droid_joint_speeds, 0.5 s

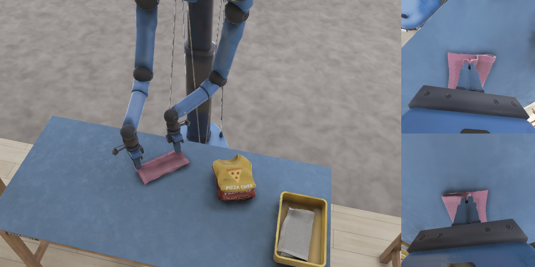R joints -3 25 53 10 -68 -132, 606 -152 49, 17 17 -97, -72 -66 -24, 4. L joints -35 10 75 -13 -82 -11, 456 17 48, 17 16 -97, 71 66 23, 3. Torso joints 798. Base. Camera 1659 400 1691, -63 -14 -77, -23 97 1

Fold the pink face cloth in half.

[-0.01, 0.01, -0.03, -0.11, -0.06, 0.03, 0.97, 0.00, 0.01, -0.03, 0.10, 0.00, -0.02, 0.96, 0.000, 0.000, 0.000, 0.000]
